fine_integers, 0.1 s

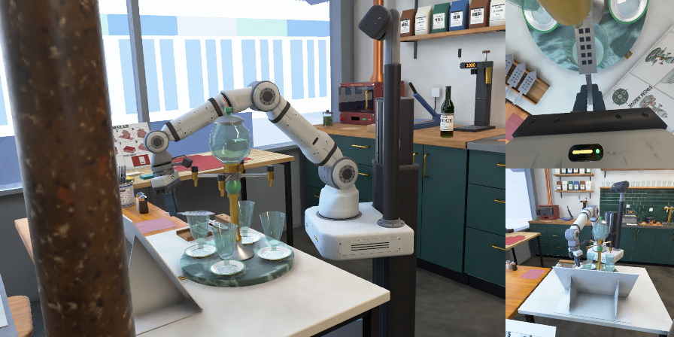R 636 187 159, -16 5 -99, 29 96 0, 9. Base. Camera 496 1560 557, -8 -98 -20, -99 9 -5
63634,18684,15868,-4355,-29405,-396,887,0,0,0

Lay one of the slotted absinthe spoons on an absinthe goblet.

63635,18690,15763,-4355,-29410,-392,2987,5,4,-1
